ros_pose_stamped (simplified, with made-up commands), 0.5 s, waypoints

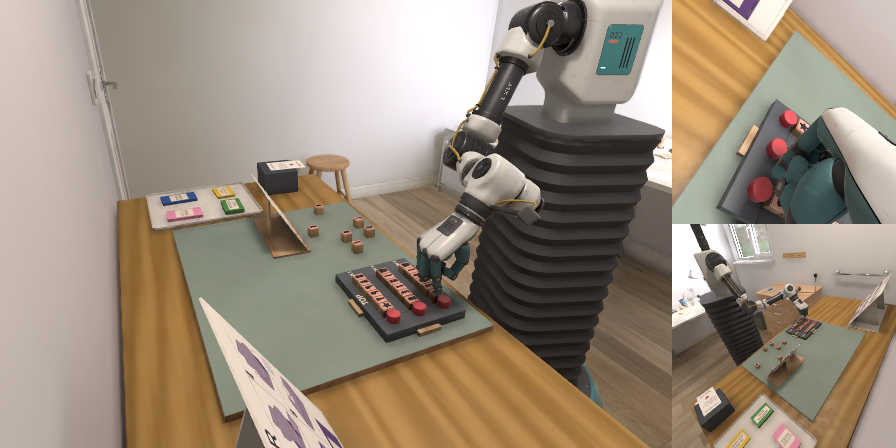R 435 -497 75, 0 0 -100, 34 -94 0, 0, tips 21 44 80, 17 51 125, 6 44 75, -10 40 66, -22 38 60. Base. Camera 1091 -760 534, -89 9 -44, 9 100 2
pose: {position: {x: 0.4354, y: -0.4973, z: 0.0750}, orientation: {x: 0.985, y: 0.172, z: 0.002, w: 0.001}}
gripper: {position: 0.0000}
thumb: {thumb_x: 0.0209, thumb_y: 0.0439, thumb_z: 0.0803}
index: {index_x: 0.0167, index_y: 0.0510, index_z: 0.1253}
middle: {middle_x: 0.0060, middle_y: 0.0437, middle_z: 0.0748}
ring: {ring_x: -0.0098, ring_y: 0.0404, ring_z: 0.0661}
little: {little_x: -0.0221, little_y: 0.0383, little_z: 0.0602}
base: {forward: 0.0000, left: 0.0000, turn_left: 0.000}

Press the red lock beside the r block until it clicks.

pose: {position: {x: 0.4501, y: -0.5385, z: 0.0656}, orientation: {x: 0.985, y: 0.172, z: 0.002, w: 0.001}}
thumb: {thumb_x: 0.0214, thumb_y: 0.0445, thumb_z: 0.0812}
index: {index_x: 0.0170, index_y: 0.0487, index_z: 0.1245}
middle: {middle_x: 0.0060, middle_y: 0.0437, middle_z: 0.0747}
ring: {ring_x: -0.0101, ring_y: 0.0400, ring_z: 0.0668}
little: {little_x: -0.0222, little_y: 0.0385, little_z: 0.0604}
base: {forward: 0.0000, left: -0.0002, turn_left: 0.000}
